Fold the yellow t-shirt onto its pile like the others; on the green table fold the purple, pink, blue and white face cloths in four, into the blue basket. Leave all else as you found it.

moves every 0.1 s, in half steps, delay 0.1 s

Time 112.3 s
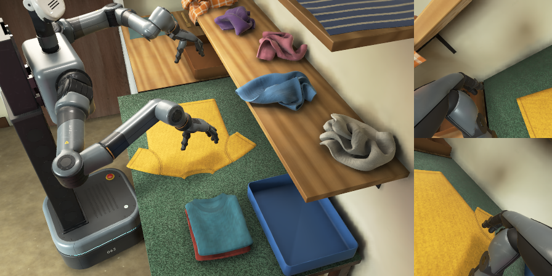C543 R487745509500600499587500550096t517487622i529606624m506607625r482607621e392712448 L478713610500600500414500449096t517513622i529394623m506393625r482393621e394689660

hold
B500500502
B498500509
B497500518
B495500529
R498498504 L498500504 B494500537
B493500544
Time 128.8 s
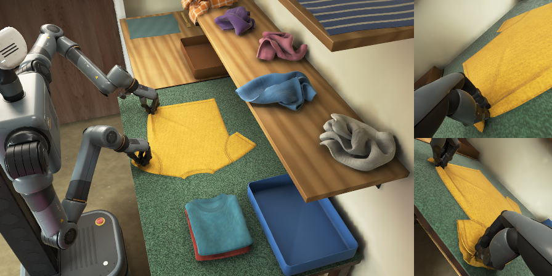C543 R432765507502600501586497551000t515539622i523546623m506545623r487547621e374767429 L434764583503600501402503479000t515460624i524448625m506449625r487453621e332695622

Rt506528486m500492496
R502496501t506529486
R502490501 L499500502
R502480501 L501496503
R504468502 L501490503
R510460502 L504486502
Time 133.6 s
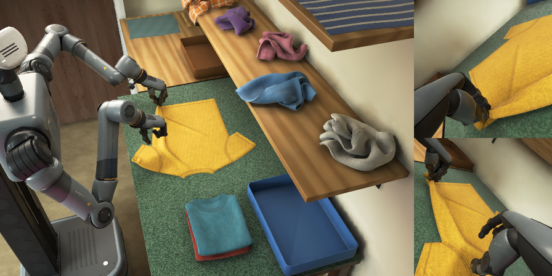C543 R447742512502600501582498557026t517517624i526575625m506544575r487540567e403760443 L443754585502600500402502479000t514458624i524450625m506448625r487453621e338695622

R468516498499494502500t500503500
R471516497499494502500t500504500i500496500m500500499
R471518497499494502500t499500500i500501500m500500499
R471518497499494502500t500503500i500497500
R473518498500494500500t500501500i500501500m500500501
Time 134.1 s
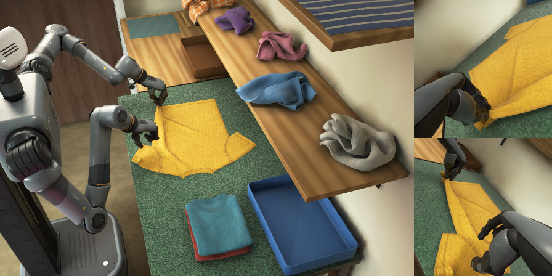C543 R439747511501600500579500561022t517520624i526572625m506544574r487540567e398762439 L443754585502600500402502479000t514458624i524450625m506448625r487453621e338695622

R473520498500494500500m500500501
R475524498499496502500
R477524499499498502500
R478526500500498500500
R481526499500498500500
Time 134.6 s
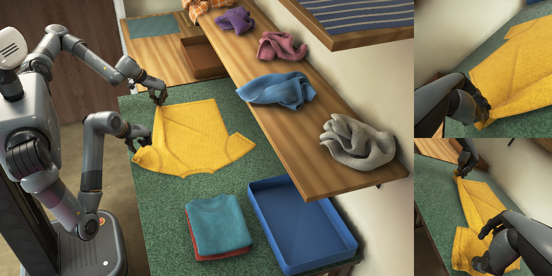C543 R432753511500600500576500565020t517521624i526572625m506544575r487540567e392764434 L443754585502600500402502479000t514458624i524450625m506448625r487453621e338695622

R486524498
R489520500502498501500
R494516500
R494510498
R496506498
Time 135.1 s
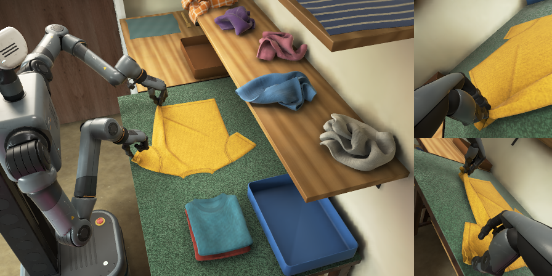C543 R429759511500600500576500566020t517521624i526572625m506544575r487540567e386765428 L443754585502600500402502479000t514458624i524450625m506448625r487453621e338695622

hold
hold
R500504500
R501510498
R502514496501500498500
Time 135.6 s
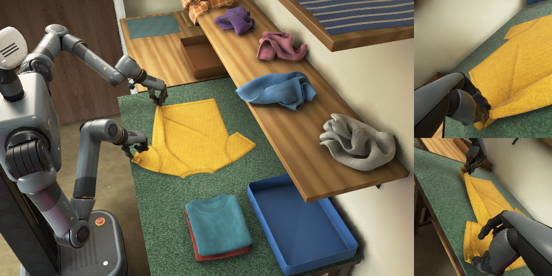C543 R428760511500600500575500566020t517521624i526572625m506544575r487540567e386765428 L443754585502600500402502479000t514458624i524450625m506448625r487453621e338695622

R502516496
R502516496501500498500
R502516496
R501516498503500499500
R501512498
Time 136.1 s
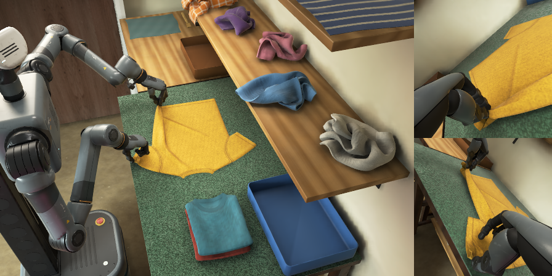C543 R429764510501600501575498566020t517521624i526572625m506544575r487540567e383765424 L443754585502600500402502479000t514458624i524450625m506448625r487453621e338695622

R499506497
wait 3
Rt500499500
R502502501t500504500i500496500
R503502503
R505502504i500496500
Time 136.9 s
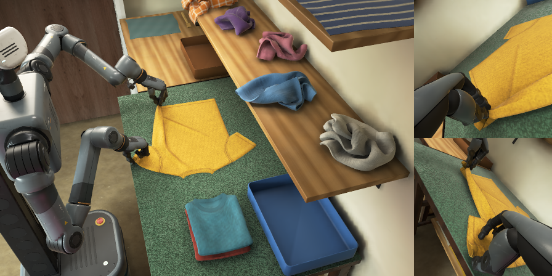C543 R429765509502600502575498566020t517521624i526572625m506544575r487540567e381765422 L443754585502600500402502479000t514458624i524450625m506448625r487453621e338695622

R507502505t500505500i500495500
R507502505t500505500
R507502505t500505500i500496500
R507502505t500505500i500495500
R507502505t500506500
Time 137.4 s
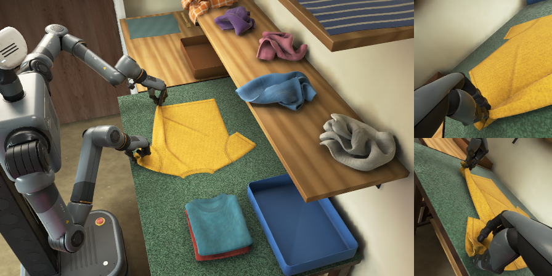C543 R430765511501600502575498566012t517526624i525565625m506544575r487540567e382765424 L443754585502600500402502479000t514458624i524450625m506448625r487453621e338695622

R507502505t500506499i500495500
R507502505t500507499i499495500
R505502504t500507499i499495500
Ri499495500
Rt500504500i499495500
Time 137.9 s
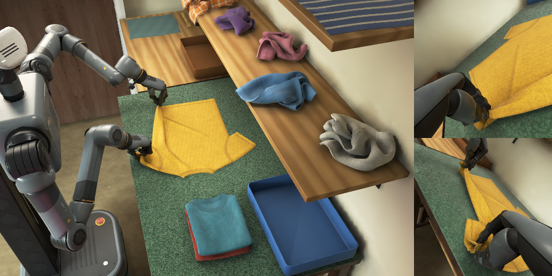C543 R431765512502600502575498566001t517533623i524557625m506544575r487540567e384765425 L443754585502600500402502479000t514458624i524450625m506448625r487453621e338695622

Rt500503500i499495500
Rt500504500i499494499
Rt500504500i499493498
Rt500504500i499493498
Rt501505500i500498499
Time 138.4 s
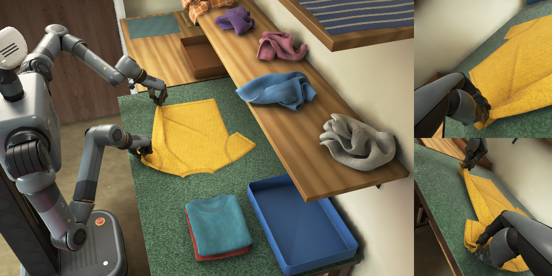C543 R432765512502600502575497566000t516537624i524553626m506544575r487540567e384765425 L443754585502600500402502479000t514458624i524450625m506448625r487453621e338695622

Rt501506499
Rt501507499
hold
Rt501506498i499493498m500500499r500500499
Rt501510497i499488496m500500497r500500497
Rt502512496i499485495
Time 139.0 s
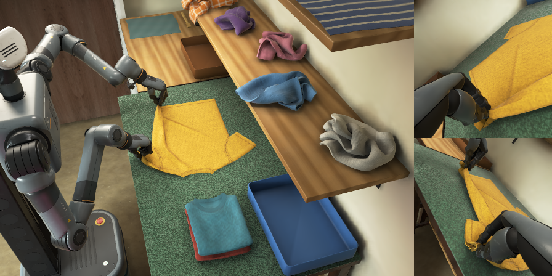C543 R431765512502600502575497566000t516540624i524555626m506544575r487540567e384765425 L443754585502600500402502479000t514458624i524450625m506448625r487453621e338695622

R500498500m500500497r500500497
R500490500498502499500t502513496m500500497r500500497
R503478499t502514495i499486494m500500497r500500497
R504466500500504500500m500500497r500500497
R510458502500506500500m500500497r500500497
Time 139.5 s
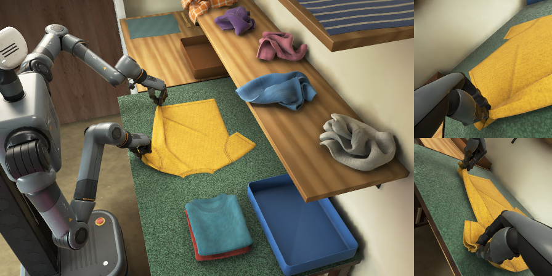C543 R432763512502600501576498565000t515539624i524552626m506544570r487540562e385765426 L443754585502600500402502479000t514458624i524450625m506448625r487453621e338695622

R516452504500506500500t503514496m500500497
R520452504500506500500m500500497r500501498
R524454503500506500500m500500497r500501498
R531458504500506500500
R535460505500506500500m500501498r500501499
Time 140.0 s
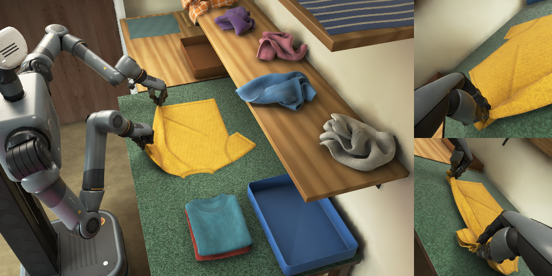C543 R437750513502600501580497560000t515541624i524553626m506544566r487541558e394764436 L443754585502600500402502479000t514458624i524450625m506448625r487453621e338695622

R538462507500506500500
R542466508500506500500r500501499e545478523
R546472508500506500500e553472507
R549476507501506498500e549472503
R549480507501506498500e537478509
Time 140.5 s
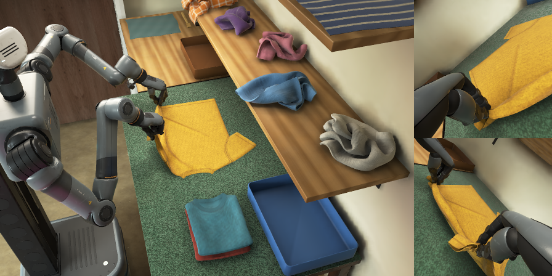C543 R448741515501600501583498556000t515541624i524553626m506545564r486542556e406758444 L443754585502600500402502479000t514458624i524450625m506448625r487453621e338695622

R546484508501506498500e527482513
R538490507500504500500
R529494503
R518498503501502498500
R508500501
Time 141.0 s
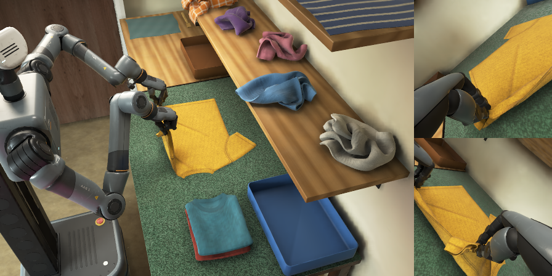C543 R459737516502600501585498552000t515541624i524553626m506545564r486542556e413754447 L443754585502600500402502479000t514458624i524450625m506448625r487453621e338695622

hold
hold
hold
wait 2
R508500501 L502500501
R518500503500502500500 L506498500
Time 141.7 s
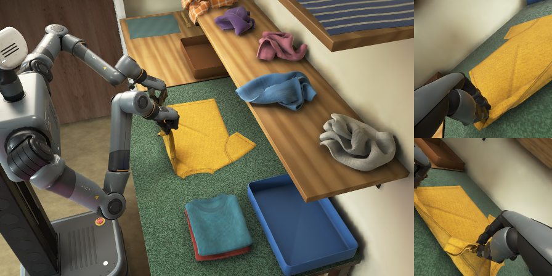C543 R460737517503600502586497552000t515541624i524553626m506545564r486542556e413754447 L443754585502600500402502479000t514458624i524450625m506448625r487453621e338695622

R533500505500504500500 L512500503e512500503
R543502507500506500500 L514500503
R546508508500506500500 L516500502
R548512509500506500500 L516502502
R548516509500506500500 L516504502
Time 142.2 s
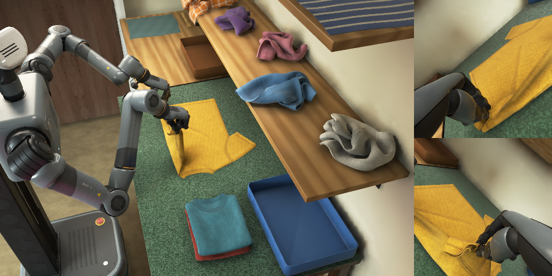C543 R471738518502600501588498548000t515541624i524553626m506545564r486542556e416751448 L447754586502600500402502479000t514458624i524450625m506448625r487453621e341696622

R546522508500506500500 L516506504
R543526507501506498500 L514508503
R538530507501506498500 L511510505
R534536507500506500500 L510512502
R530538506500506500500 L510512502
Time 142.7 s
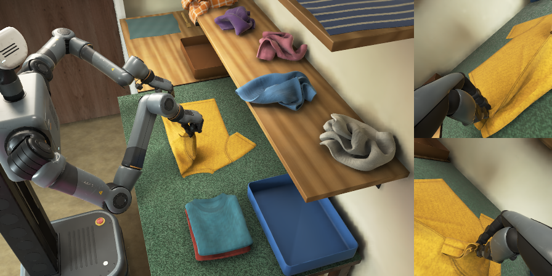C543 R483745520502600501590498543000t515541624i524553626m506545564r486542556e419749449 L451757587502600500402502479000t514458624i524450625m506448625r487453621e344699621

R524540503501506498500 L510514502
R519544501501506498500 L506514500
R514544502500506500500 L504514502
R510538502500506500500 L502512501
R504530502 L502510501
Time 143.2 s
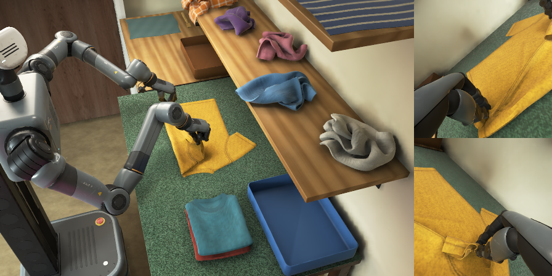C543 R489757521502600501593498537000t514541624i524553626m506545564r486542556e417750449 L453760587502600500402502479000t514458624i524450625m506448625r487453621e346702621

R500522500501502498500 L500508500
R500510500
hold
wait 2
R498496499
R494492498
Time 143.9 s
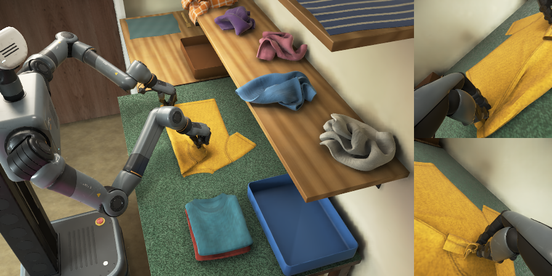C543 R489761521503600501593497536000t514541624i524553626m506545564r486542556e415752448 L453762587502600500402502479000t514458624i524450625m506448625r487453621e346703621

R491486496
R487482495 L498498499
R484482496
R483482495499500502500 L498500499
R482484497 L498500499
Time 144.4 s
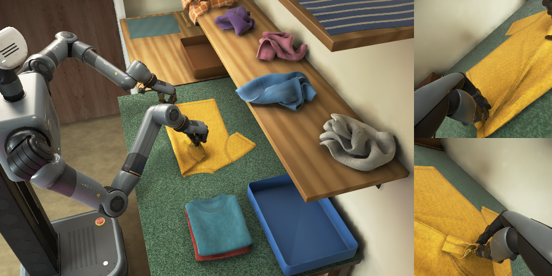C543 R486757520503600501593497536000t514541624i524553626m506545564r486542556e415752448 L453762587502600500402502479000t514458624i524450625m506448625r487453621e346703621

R480486496 L496498498
R478492495500502500500
R480498496500504500500
R486506498500506500500 L498500499
R488514497500508500500
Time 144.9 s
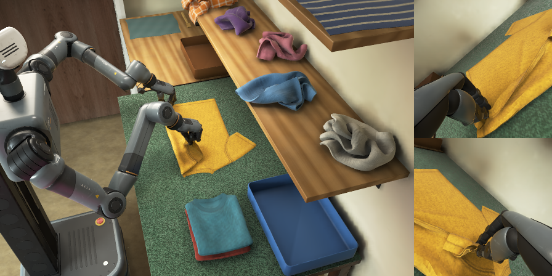C543 R481754519503600501594497535000t514541624i524553626m506545564r486542556e413753447 L452761587502600500402502479000t514458624i524450625m506448625r487453621e346702621

R490520498500508500500 L497498501
R492520499499506502500
R496516498500506500500
R498512499500504500500
L498500499
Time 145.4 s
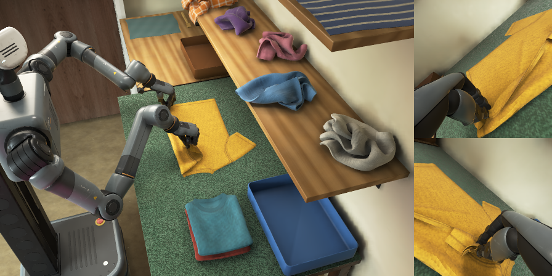C543 R478759519503600501596497528000t514541624i524553626m506545564r486542556e410756447 L452761587502600500402502479000t514458624i524450625m506448625r487453621e345702621

R499502502
hold
R500500500
hold
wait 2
R494484498 L498496499
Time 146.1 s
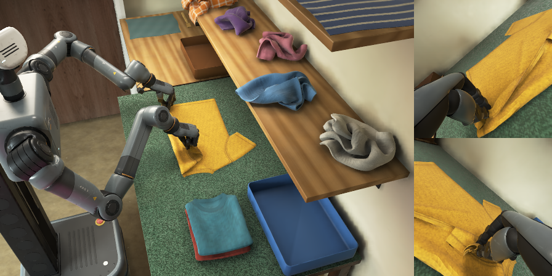C543 R478760519502600501596498528000t514541624i524553626m506545564r486542556e410756447 L452761587502600500402502479000t514458624i524450625m506448625r487453621e345702621

R491466496 L496492500
R491460496e514490503 L494490500
R493462497 L493490497
R492462499 L493490497
R490462498 L494492500
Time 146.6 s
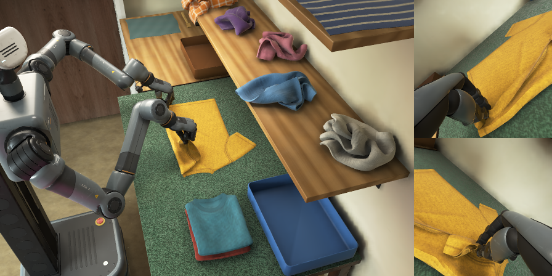C543 R476751518502600501596497528000t514541624i524553626m506545564r486542556e412754448 L450759587502600500402502479000t514458624i524450625m506448625r487453621e344700621

R491460496e522484498 L494492500
R489462495e529478488 L494490498
R483470495e518484492 L493490497
R478474495 L490492498
R474476494 L488492497
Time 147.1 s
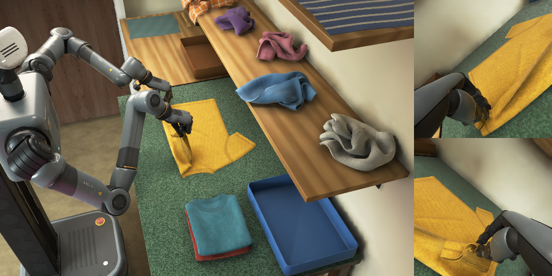C543 R473741517502600501596498527000t514541624i524553626m506545564r486542556e417750448 L448757586502600500402502479000t514458624i524450625m506448625r487453621e342698622

R474476494 L488490497
R474476494 L488492497
R474476494 L488492497
R474476494 L488492497
R474478494e511492494 L490492498
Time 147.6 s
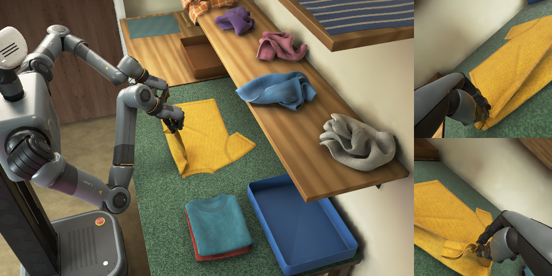C543 R465735516502600501596497528000t514541624i524553626m506545564r486542556e417750449 L445754585502600500402502479000t514458624i524450625m506448625r487453621e340695622

R479492494498496499500e508494486 L492496499
R481506494498494499500e497504486 L493502497
R483512495499492502500 L493504497
R484512496499492502500 L492504499
R484512496500492500500 L492504499
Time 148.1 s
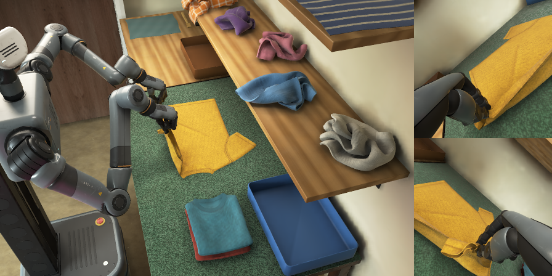C543 R460734515502600500595498532000t514541624i524553626m506545564r486542556e417750447 L443754585502600500402502479000t514458624i524450625m506448625r487453621e338694622

R484512496502494501500 L494504500
R490506498502496501500 L496502500
hold
hold
R500500500
hold
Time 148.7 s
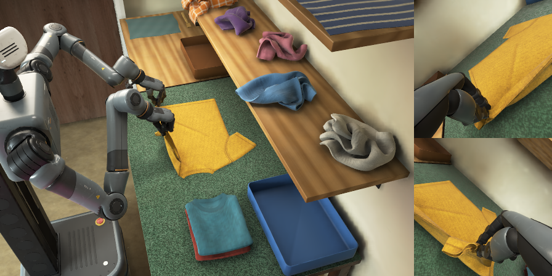C543 R457736514502600501593498536000t514541624i524553626m506545564r486542556e415752444 L442755585502600500402502479000t514458624i524450625m506448625r487453621e337693622

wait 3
R508514501 L506500500
R516526502 L510500502
R523530503500502500500 L512504503
R524528503 L510508502
R526526506500504500500 L508508501
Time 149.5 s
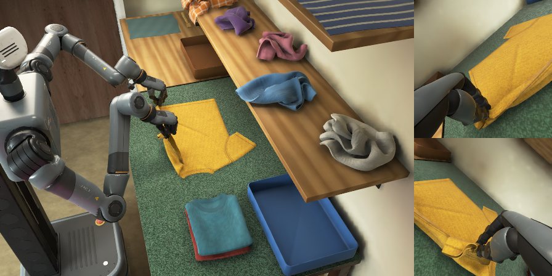C543 R460741514502600501594498535000t514541624i524553626m506545564r486542556e414753443 L443755585502600500402502479000t514458624i524450625m506448625r487453621e338695622

R527524507 L507506503
R527524507501504498500 L507508503
R526526504 L508508501
R526526506500502500500 L508508501
R526526506500504500500 L510506502
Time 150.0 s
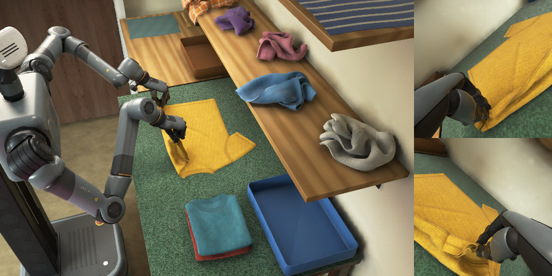C543 R468748516502600501595497532000t514541624i524553626m506545564r486542556e414753442 L446757586502600500402502479000t514458624i524450625m506448625r487453621e340697622

R527526507 L510506502
R527526507500504500500 L510506502
R526524504 L508508501
R526526506501504498500 L508508501
R528526505 L508508501
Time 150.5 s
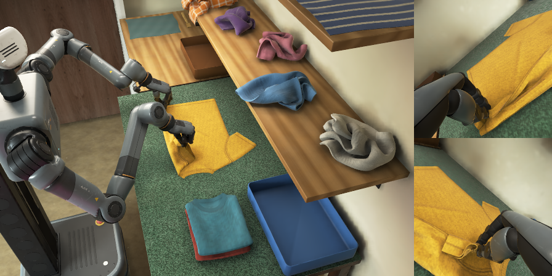C543 R475755518502600500595498530000t514541624i524553626m506545564r486542556e414753442 L448759586502600500402502479000t514458624i524450625m506448625r487453621e342700621

R526524506500502500500 L508506501
R524516505 L508504501
R522508505 L507502503
R522504505 L506502502
R522504505 L506502500
